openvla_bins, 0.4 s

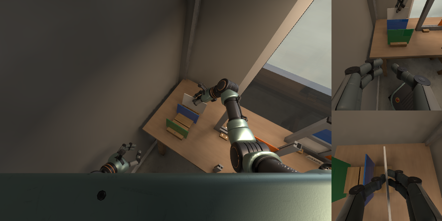R 172 -64 876, -44 15 89, 55 -73 40, 0, tips 0 -8 144, 12 7 146, -12 7 146. L -142 187 707, 45 -26 85, 78 57 -24, 18, tips 0 18 145, 12 -17 146, -12 -17 146. Base. Head 0 61. Camera 1684, 0 -48 -87

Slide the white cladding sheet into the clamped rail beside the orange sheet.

149 97 70 131 126 119 0 128 128 128 128 128 128 128 128 128 128 128 128 128 128 128 36 128 128 128 128 128 128 128 128 128 128 128 128 128 128
